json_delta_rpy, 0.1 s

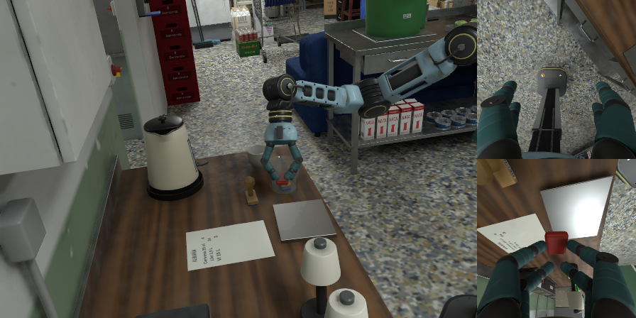R 456 -550 135, 40 23 -89, -50 86 -1, 28, tips 18 -22 131, 19 22 131, -19 13 129, -19 -12 129. L 406 -67 321, 0 0 -100, 0 -100 0, 112, tips 19 66 131, 19 -66 131, -19 -66 131, -19 66 131. Camera 1254 -21 690, -68 -57 -46, -60 80 -10

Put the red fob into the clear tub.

{"right": {"position": {"x": -18.6, "y": -11.3, "z": -0.8}, "rotation": {"roll": -0.1, "pitch": 0.2, "yaw": -0.1}, "grip": 0.11}}
